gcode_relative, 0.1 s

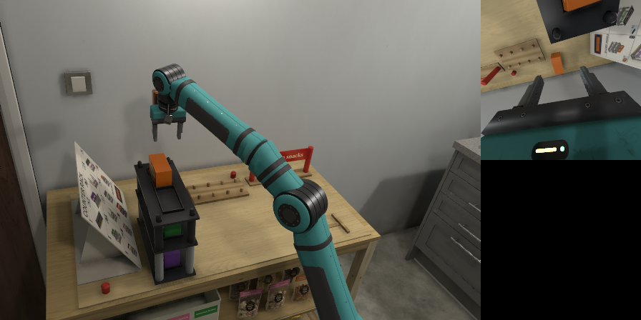R 758 488 330, 17 2 -99, -9 100 0, 71. Camera -411 614 985, 80 -28 -53, -26 -96 10

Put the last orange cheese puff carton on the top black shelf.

G91 G1 X16.0 Y-3.4 Z-16.2
